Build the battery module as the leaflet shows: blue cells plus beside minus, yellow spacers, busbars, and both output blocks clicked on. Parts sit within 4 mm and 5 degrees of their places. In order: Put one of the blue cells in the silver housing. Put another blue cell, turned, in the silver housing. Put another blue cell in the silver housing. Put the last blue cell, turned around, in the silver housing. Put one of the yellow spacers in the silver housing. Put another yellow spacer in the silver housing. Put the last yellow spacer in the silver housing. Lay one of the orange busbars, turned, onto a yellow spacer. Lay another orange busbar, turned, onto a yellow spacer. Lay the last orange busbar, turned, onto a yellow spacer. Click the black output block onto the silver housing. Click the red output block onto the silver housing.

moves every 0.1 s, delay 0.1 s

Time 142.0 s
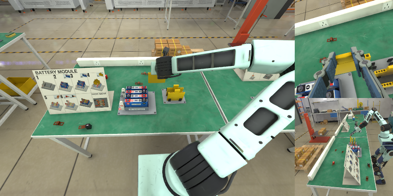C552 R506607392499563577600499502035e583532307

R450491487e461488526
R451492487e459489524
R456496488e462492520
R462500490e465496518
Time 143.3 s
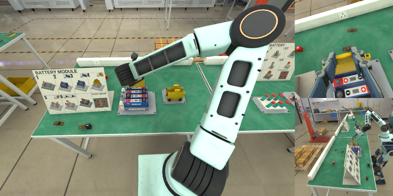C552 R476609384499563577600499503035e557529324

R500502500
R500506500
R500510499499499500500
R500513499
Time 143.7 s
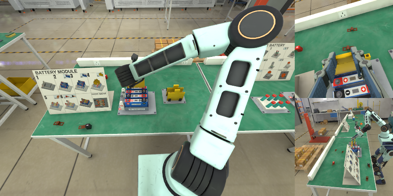C552 R476611384498564577600499503035e557530325

R501518500
R501522500
R500523500e496514513
R500524500499500500500
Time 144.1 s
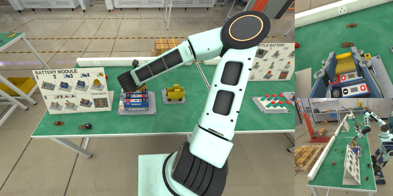C552 R476620384498564577600499503035e555534329

R500525500
R500525500
R500525499
R500524500
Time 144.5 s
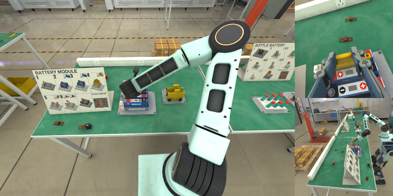C552 R476631384498565576600499503035e552541335

R500521500
R500515500
R500510500
R500505500e500506503
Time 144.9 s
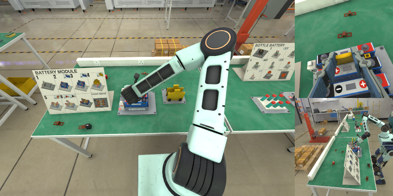C552 R476639384498565576600499503035e551545338

Re501505502
hold
R500501500
hold
R500501500500500500510
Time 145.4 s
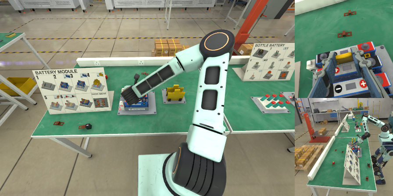C552 R476639384498565576600499503035e551546339

hold
hold
hold
R500499500
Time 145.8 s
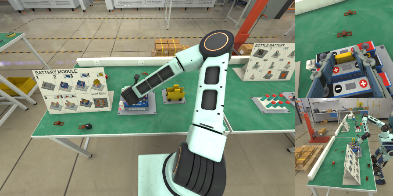C552 R476639383498565576600499503045e551547339

hold
R500497500
R500494500
R500490500
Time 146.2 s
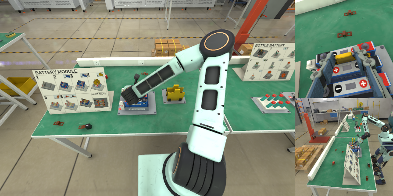C552 R476638383498565576600499503045e551546338

R501482500
R503475499
R510474499499500500500
R519477499497500500500
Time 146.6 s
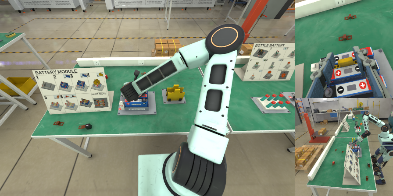C552 R477630383498565576600499504045e555538332

R532485498496500499500e535485473
R543493496495500500500e543490468
R550498496494500500500e547493462
R553501496493500500515e545495458
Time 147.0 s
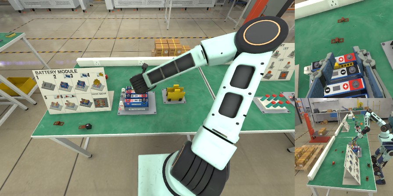C552 R492624382498570572600499504045e573533318

R554502496493500500500e541497455
R554502496493500500500e536498454
R554501496493500499500e531499454
R554502496493501499500e526500455
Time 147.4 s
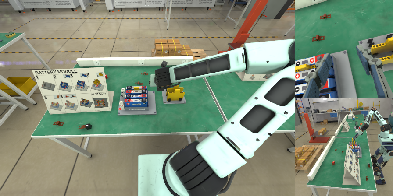C552 R516625380498577564600500504060e589532297

R553504496493501500500e521502459
R551505496493500500500e518504464
R543507496494500500500e514505473
R532509497496501500500e510506483
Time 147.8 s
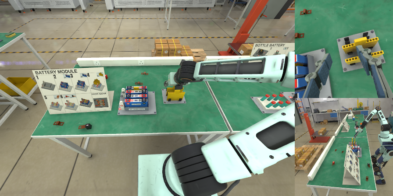C552 R536626379498582557600500504060e596533284

R520509499497501499500e506506493
R510507499e503504499
R503504500e501501501
R501502500e500500501
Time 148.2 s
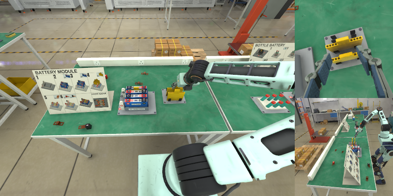C552 R546629378498585553600500503060e599536279

Re499499500
hold
hold
R500502500
